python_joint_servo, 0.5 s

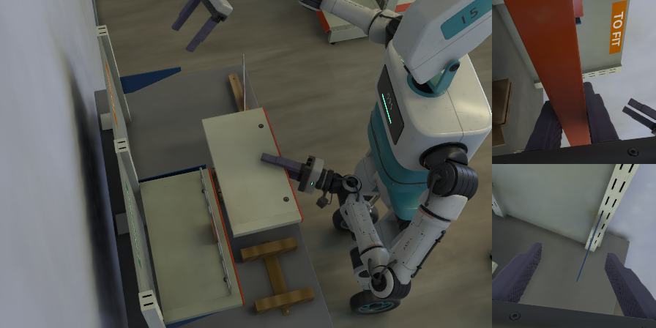R joints 78 49 -41 76 -106 80 -5, 674 -336 1168, 65 28 -71, 40 -92 0, 86. L joints 30 34 -84 121 -61 -60 0, 464 0 981, 91 -40 6, -7 -1 100, 25. Torso joints 392. Base. Camera 637 831 2341, -7 -52 -85, -99 10 2
right.servo_j([1.355, 0.851, -0.723, 1.334, -1.853, 1.403, -0.082])
right.gripper.move(0.086)
left.servo_j([0.520, 0.601, -1.465, 2.108, -1.070, -1.049, 0.004])
left.gripper.move(0.025)
torso.move(0.392)
base.move(0.000, 0.000, 0.000)

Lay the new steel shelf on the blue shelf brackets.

right.servo_j([1.354, 0.853, -0.722, 1.338, -1.852, 1.403, -0.080])
left.servo_j([0.599, 0.198, -1.444, 1.929, -0.937, -1.132, -0.234])
left.gripper.move(0.012)
